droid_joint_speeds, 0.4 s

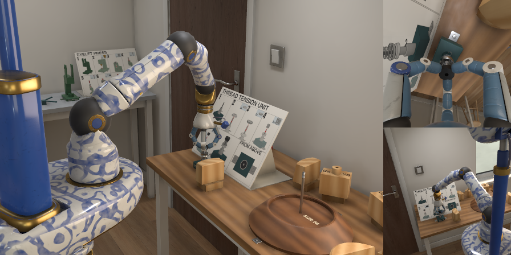R joints 23 56 36 84 -37 53 -126, 599 -1 85, 0 1 -100, -86 50 1, 21, tips 0 -19 132, 16 8 131, -16 10 132. Torso joints 585. Base. Camera -722 -927 719, 76 57 -32, 60 -80 0

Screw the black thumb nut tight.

[-0.28, -0.13, -0.46, 0.01, 0.46, -0.15, 1.79, 0.95, 0.000, 0.000, 0.000, -0.002, -0.001, -0.001, 0.000, 0.000, 0.000, 0.000, 0.000, 0.000, 0.000]
